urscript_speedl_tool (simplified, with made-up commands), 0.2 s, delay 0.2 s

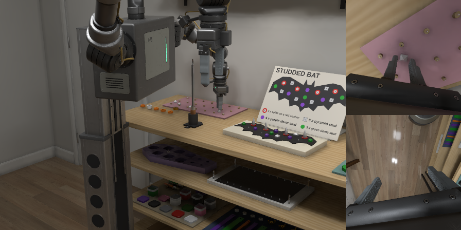R 98 228 1095, 0 100 0, 38 0 92, 110. L 236 639 2225, 0 100 0, -14 0 99, 27. Base. Camera 679, -1 29 96, 100 2 0

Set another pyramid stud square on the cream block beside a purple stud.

right: speedl(in_tool([0.000, 0.000, 0.000, 0.00, 0.00, 0.00]), a=5)
right: rq_move(0)
left: speedl(in_tool([-0.001, -0.001, 0.021, 0.00, 0.00, 0.00]), a=5)
left: rq_move(192)
set_base([0.000, 0.000, 0.00])
